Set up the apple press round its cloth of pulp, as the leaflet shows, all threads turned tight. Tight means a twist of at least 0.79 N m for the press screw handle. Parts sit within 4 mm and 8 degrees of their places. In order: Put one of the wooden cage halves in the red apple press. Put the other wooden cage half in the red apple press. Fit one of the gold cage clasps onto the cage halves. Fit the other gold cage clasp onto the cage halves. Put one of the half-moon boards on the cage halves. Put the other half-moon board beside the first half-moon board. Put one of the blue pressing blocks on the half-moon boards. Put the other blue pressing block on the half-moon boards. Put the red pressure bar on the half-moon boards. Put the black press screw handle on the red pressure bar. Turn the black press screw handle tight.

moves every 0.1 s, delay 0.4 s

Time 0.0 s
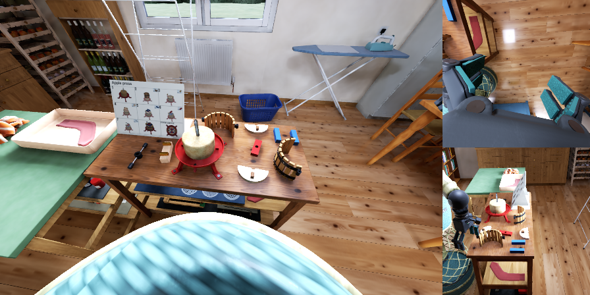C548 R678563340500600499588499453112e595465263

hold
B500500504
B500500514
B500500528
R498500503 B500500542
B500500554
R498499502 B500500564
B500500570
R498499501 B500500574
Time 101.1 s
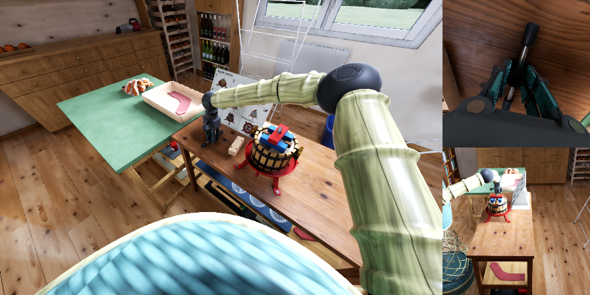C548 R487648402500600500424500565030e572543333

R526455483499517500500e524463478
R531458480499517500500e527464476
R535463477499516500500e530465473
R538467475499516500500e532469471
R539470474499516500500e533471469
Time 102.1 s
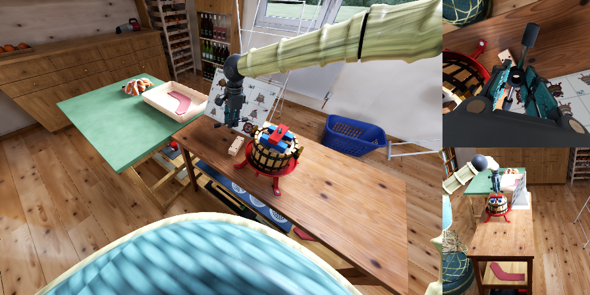C548 R513607385500600501470499595030e595508311

R540472475499515500500e527480460
R540472475499516500500e525481459
R539476476499517499500e522483460
R536481477499518499500
R530489481499516500500
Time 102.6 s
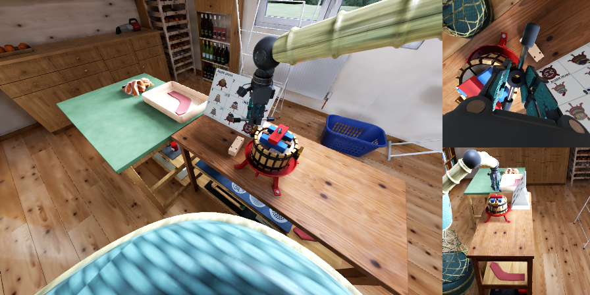C548 R535592372500600501497499600030e612495291

R525498484500512500500
R517505489500507500500
R508504496500504499500
R502502499
hold
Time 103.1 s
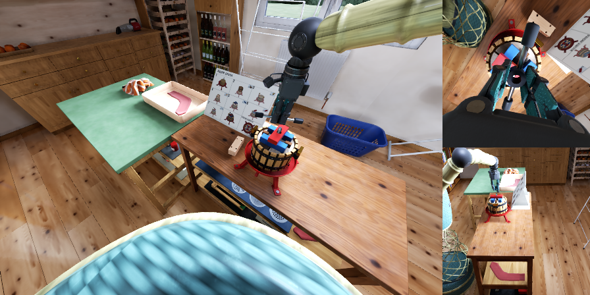C548 R553582360499600500527500596030e623487271

hold
hold
hold
hold
hold
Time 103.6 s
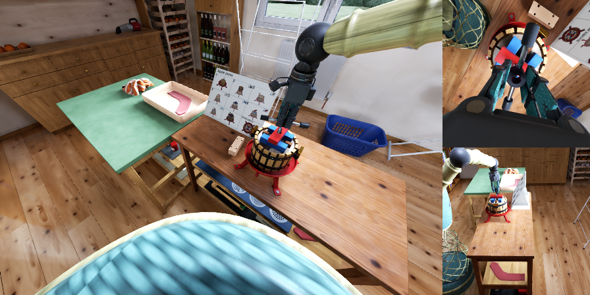C548 R557584358500600501532499595030e625486268

R499500500
hold
hold
hold
R499504501
R498509502
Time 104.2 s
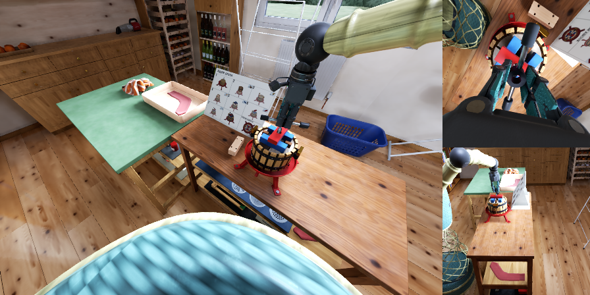C548 R557584358500600501532499595030e625486268

R498511502e502506507
R499509502
R500508501
R500508500
R499505500
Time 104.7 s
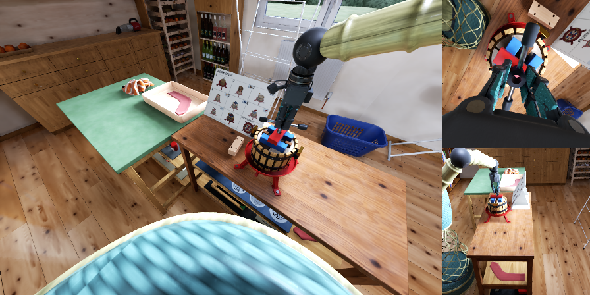C548 R556587359500600500532500595030e624486269

R498503500
hold
hold
R498503500500522501500
R498503500499543501500e479481496
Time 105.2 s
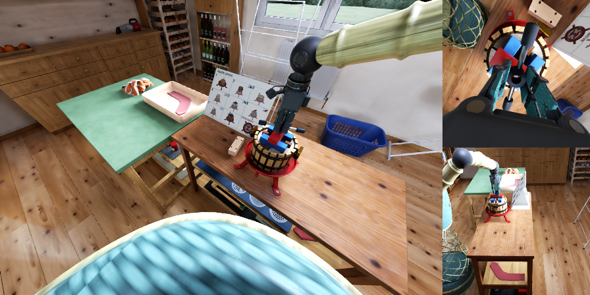C548 R557591359501600501532499595030e625488271

R498503500499551501500
R497503500499552501500
R497502500499552501500e465476496
R497502500499552500500
R497502500499552500500e461478497
R497502500500552500500
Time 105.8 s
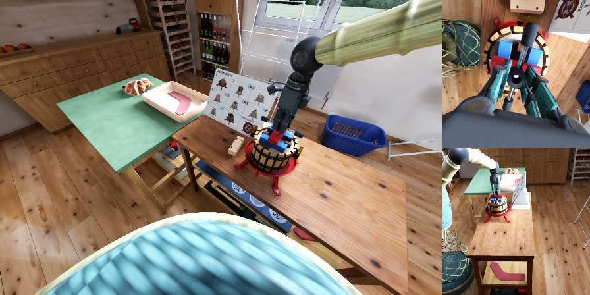C548 R557591359500600501573499568030e617481269

R497502500500552500500
R497503500499549500517e457483499
R497503501499531500500
R497502501
hold
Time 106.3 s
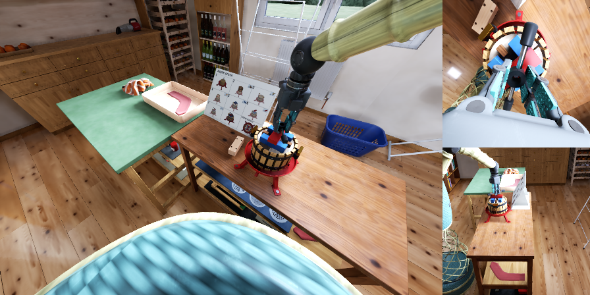C548 R557591359500600500598500480030e597468266

hold
hold
hold
R500488499
R502476496500500500480
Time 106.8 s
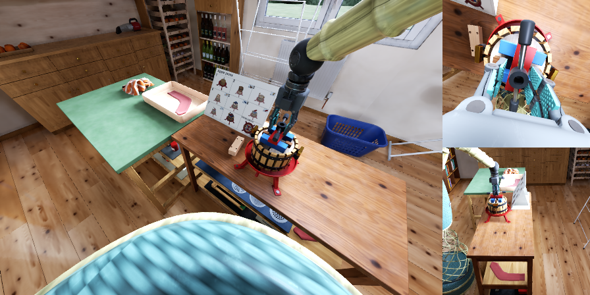C548 R556591359500600500578500438047e585464266

R509478481
R518489465500501500461
R522498457e518490461
R519504457500500500494
R507514470
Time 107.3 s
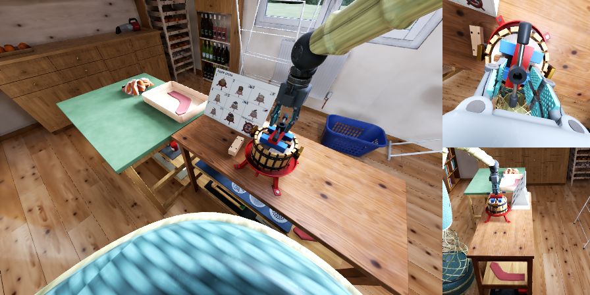C548 R556588359500600500578500438047e585462263

R496520484
R493515495
R497506499
R500500499
hold
